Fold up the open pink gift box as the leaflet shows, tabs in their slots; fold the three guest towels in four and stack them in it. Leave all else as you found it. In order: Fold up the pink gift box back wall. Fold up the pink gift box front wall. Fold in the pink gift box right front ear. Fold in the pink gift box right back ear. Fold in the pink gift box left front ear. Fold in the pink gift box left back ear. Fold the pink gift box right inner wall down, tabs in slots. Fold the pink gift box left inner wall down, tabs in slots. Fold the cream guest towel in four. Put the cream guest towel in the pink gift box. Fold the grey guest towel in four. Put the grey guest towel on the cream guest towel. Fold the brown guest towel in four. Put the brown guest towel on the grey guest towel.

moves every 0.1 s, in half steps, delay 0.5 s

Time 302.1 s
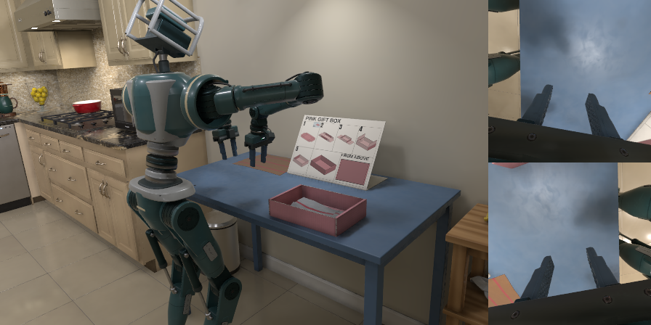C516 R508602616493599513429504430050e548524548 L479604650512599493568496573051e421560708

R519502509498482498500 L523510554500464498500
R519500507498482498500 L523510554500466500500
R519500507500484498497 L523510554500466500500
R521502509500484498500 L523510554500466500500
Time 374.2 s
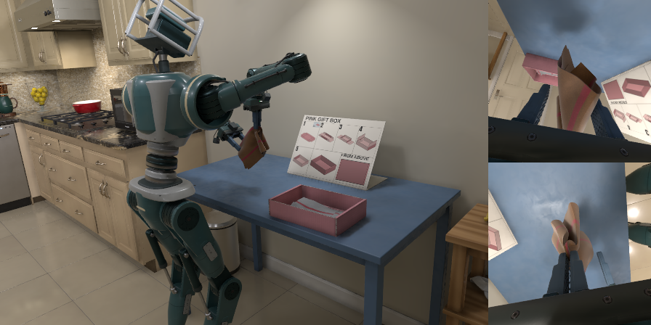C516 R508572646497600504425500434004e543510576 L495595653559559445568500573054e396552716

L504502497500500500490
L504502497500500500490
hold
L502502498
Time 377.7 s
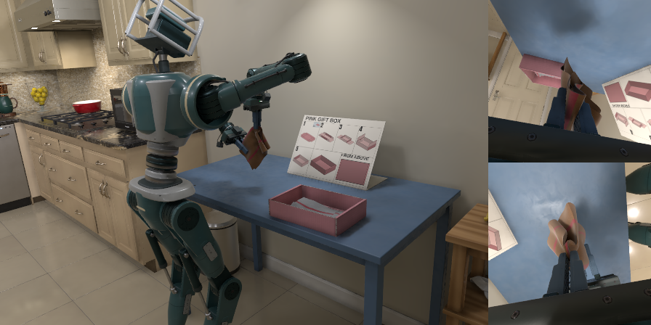C516 R508572646497600504425500434004e543510576 L498599650559559445568500573008e401555715

hold
hold
hold
hold
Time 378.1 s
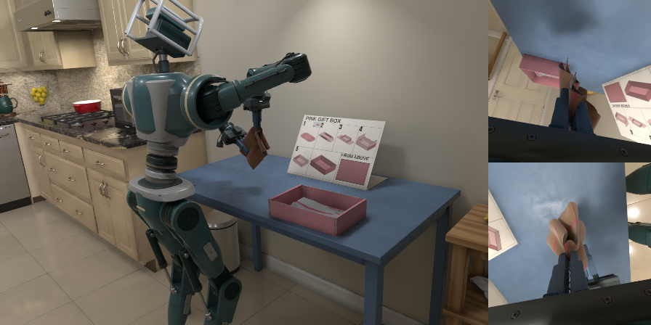C516 R508572646497600504425500434004e543510576 L498599650559559445568500573005e401555715

hold
R499506494 L492502503507500507500
R498512488 L483504506516502516500
R498514484 L481502508520502519500
R498514484502500502500 L481498510518502518500
R498514484 L481496510518502518500
R498514484 L483494508518502518500
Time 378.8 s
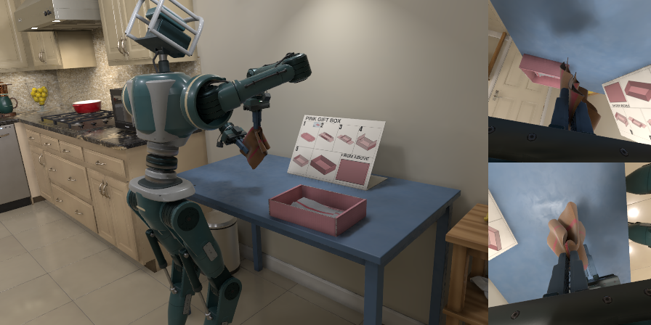C516 R508572646497600504425500434004e543510576 L498599650558561446568500573005e401554715

R498514484500498500500 L483492506520502517500
R500514486 L483490506520504517500
R498514486 L485488506518504518500
R498514484 L487486506518502518500
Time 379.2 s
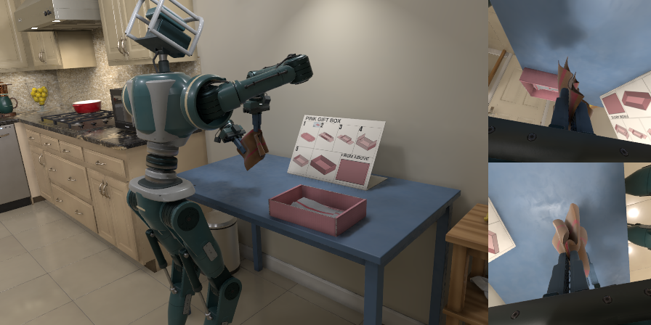C516 R508575642496600505425500434004e544512573 L494599652549573453569500572005e404548716

R498514484502500500500 L487486504518502518500
R498514484502498502500 L488486502518502518500e537460493
R500514484 L492484501518502518500e542460489
R500514484 L492484499518502518500
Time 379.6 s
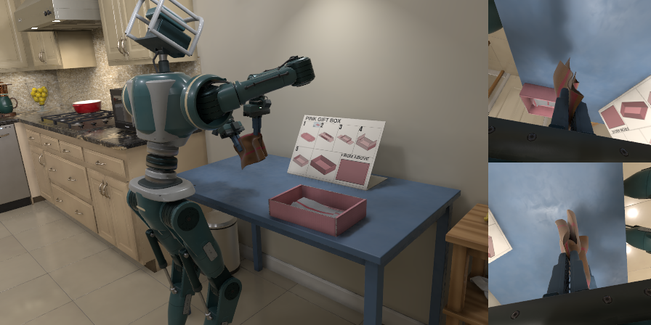C516 R508578639496600505426500433004e545513571 L490597653538585463571499571005e410542716

R500514484 L494484497518502518500
R500514484500500500500 L494486497518502517500
R500516482 L495486495518502517500
R500514484500498500500e502502486 L497486494518502517500
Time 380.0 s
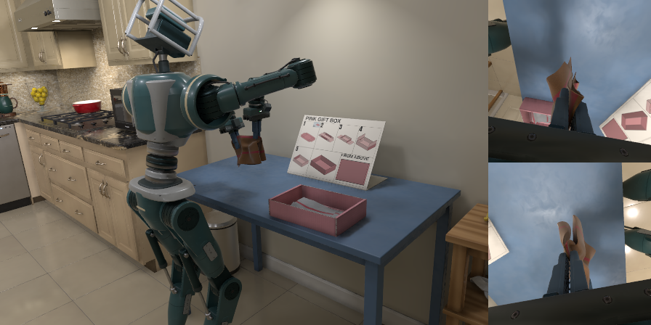C516 R507581636494600506426500433004e546515567 L488594654526593475571499570005e418534715

R500510488e499496494 L499492496511502511500
Re498494500 L500496500
hold
hold
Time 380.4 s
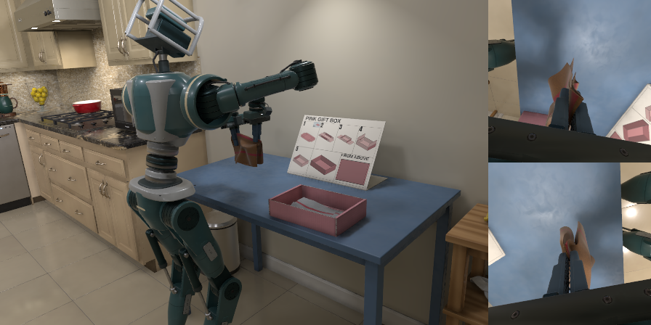C516 R507584632494600507426500432004e547517564 L487590653511599489572500569005e427528710

hold
hold
hold
R499502496500502500500 L497504496504500503500
